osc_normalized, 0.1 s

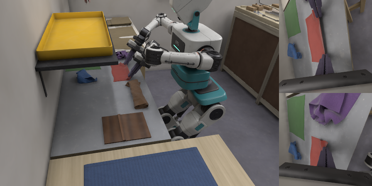R 416 -288 19, 57 15 -81, -82 1 -57, 2. L 417 -105 18, 56 -14 -81, -82 1 -57, 2. Base. Camera 657 1172 756, -19 -80 -56, -97 22 1

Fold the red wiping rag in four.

[0.003, 0.000, -0.001, 0.004, 0.008, 0.001, 0.81, 0.007, 0.000, 0.000, -0.002, 0.007, -0.001, 0.73, 0.000, 0.000, 0.000]
